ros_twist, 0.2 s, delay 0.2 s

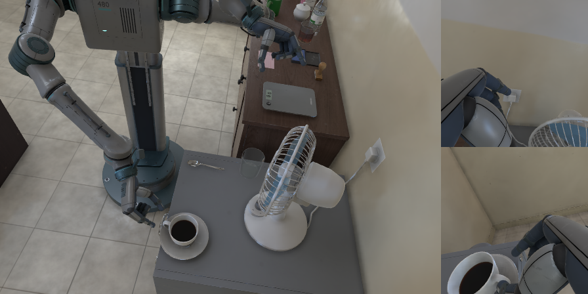R 674 159 91, 27 78 -57, 93 -37 -6, 20, tips 14 21 122, 15 75 123, 6 36 87, -9 32 78, -18 32 70. L 404 486 448, 75 17 -64, 13 -99 -12, 66, tips 15 10 122, 16 -103 119, 6 -40 93, -9 -33 84, -20 -35 79. Camera 1077 251 922, -63 10 -77, 3 99 11

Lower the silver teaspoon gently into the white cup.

right_twist: {linear: {x: -0.012, y: -0.040, z: 0.029}, angular: {x: 0.00, y: 0.00, z: 0.00}}
right_gripper: {position: 0.020}
right_thumb: {thumb_x: 0.000, thumb_y: 0.000, thumb_z: 0.000}
right_index: {index_x: 0.000, index_y: 0.000, index_z: 0.000}
right_middle: {middle_x: 0.000, middle_y: 0.000, middle_z: 0.000}
right_ring: {ring_x: 0.000, ring_y: 0.000, ring_z: 0.000}
right_little: {little_x: 0.000, little_y: 0.000, little_z: 0.000}
left_twist: {linear: {x: 0.028, y: -0.032, z: 0.012}, angular: {x: 0.06, y: 0.07, z: -0.20}}
left_gripper: {position: 0.048}
left_thumb: {thumb_x: 0.000, thumb_y: -0.045, thumb_z: 0.000}
left_index: {index_x: 0.000, index_y: 0.043, index_z: 0.010}
left_middle: {middle_x: 0.000, middle_y: 0.000, middle_z: 0.000}
left_ring: {ring_x: 0.001, ring_y: 0.000, ring_z: -0.005}
left_little: {little_x: 0.001, little_y: 0.003, little_z: -0.011}
